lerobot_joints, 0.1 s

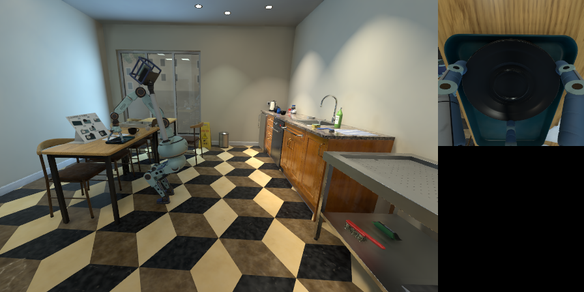R joints -25 15 111 -8 43 60, 394 184 22, 0 -1 -100, 87 -48 0, 142, tips 0 -84 144, 73 42 144, -73 42 144. Torso joints 93. Base. Camera -691 1984 493, 2 -96 -27, -100 -3 2
{"j1.pos": -25.2, "j2.pos": 15.0, "j3.pos": 111.1, "j4.pos": -8.5, "j5.pos": 42.7, "j6.pos": 59.9, "grip.pos": 100, "thumb_x.pos": 0.0, "thumb_y.pos": -83.9, "thumb_z.pos": 144.4, "index_x.pos": 72.9, "index_y.pos": 42.4, "index_z.pos": 144.1, "middle_x.pos": -72.5, "middle_y.pos": 41.6, "middle_z.pos": 144.4, "t1.pos": 92.7, "forward.pos": 0.0, "left.pos": 0.0, "turn_left.pos": 0.0}

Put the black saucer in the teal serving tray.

{"j1.pos": -25.2, "j2.pos": 15.2, "j3.pos": 111.1, "j4.pos": -8.5, "j5.pos": 42.4, "j6.pos": 59.9, "grip.pos": 97, "thumb_x.pos": 0.0, "thumb_y.pos": -78.9, "thumb_z.pos": 146.4, "index_x.pos": 65.9, "index_y.pos": 38.4, "index_z.pos": 147.1, "middle_x.pos": -64.5, "middle_y.pos": 37.6, "middle_z.pos": 147.4, "t1.pos": 92.8, "forward.pos": -0.1, "left.pos": -0.1, "turn_left.pos": 0.0}
